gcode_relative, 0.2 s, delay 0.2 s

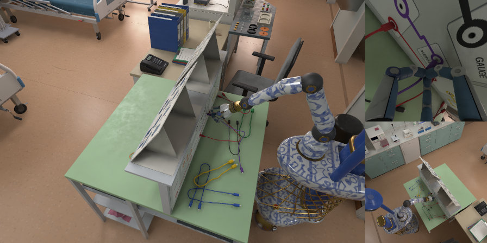R 667 -18 133, 72 -4 -69, 30 -88 37, 0, tips 0 -8 133, 6 3 130, -6 6 134. Base. Camera 532 962 1185, 21 -62 -75, -95 -32 0

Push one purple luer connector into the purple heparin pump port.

G91 G1 X3.9 Y-0.4 Z0.2 A0.0 B-0.3 C0.2 S2.8
